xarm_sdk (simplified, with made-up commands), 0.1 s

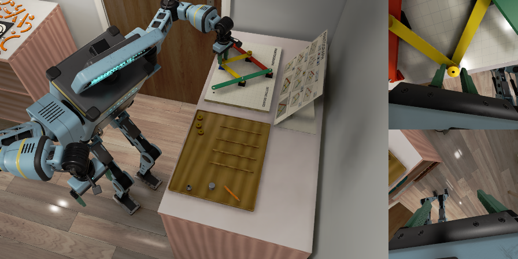R 394 -338 236, 0 0 -100, 0 -100 0, 110. L 264 597 73, 0 0 -100, -8 -100 0, 35. Base. Camera 994 -494 1239, -39 45 -80, 78 62 -4
right.set_servo_cartesian([394.3, -337.9, 235.6, 180.0, 0.0, 0.0])
right.set_gripper_position(850)
left.set_servo_cartesian([263.9, 596.8, 73.3, -179.9, -0.2, -4.8])
left.set_gripper_position(271)
base.move(0.0, 0.0, 0.0)

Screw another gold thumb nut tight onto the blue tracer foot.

right.set_servo_cartesian([394.2, -338.0, 235.8, 180.0, 0.0, 0.0])
left.set_servo_cartesian([263.8, 596.5, 73.4, -179.9, -0.2, 21.2])
base.move(0.1, 0.0, 0.0)
